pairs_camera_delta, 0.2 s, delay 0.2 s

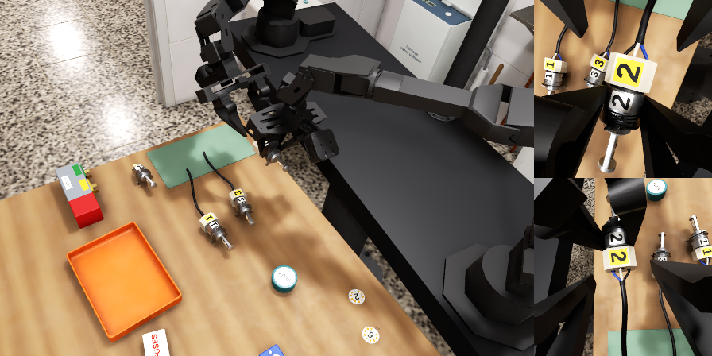R -28 -100 861, 36 89 27, -76 45 -47, 48. L 6 -50 855, -32 59 74, 80 -26 54, 27. Camera 752, 8 -65 -76

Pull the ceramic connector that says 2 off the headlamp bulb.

R: position x=+16 y=+22 z=+8 rotation rx=-0.5 ry=+6.7 rz=+0.7 | L: grip=-5
